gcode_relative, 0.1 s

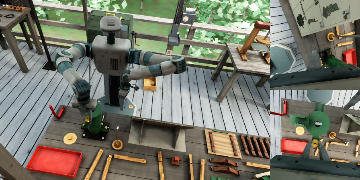R 722 13 296, 0 0 -100, 0 100 0, 29. L 508 182 165, 34 -5 -94, 93 -14 34, 0. Base. Camera 1307 310 1206, -69 -4 -72, -14 99 8

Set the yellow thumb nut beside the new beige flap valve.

T1 G91 G1 X-1.8 Y-0.3 Z11.5 A0.0 B0.0 C0.0 S0.0
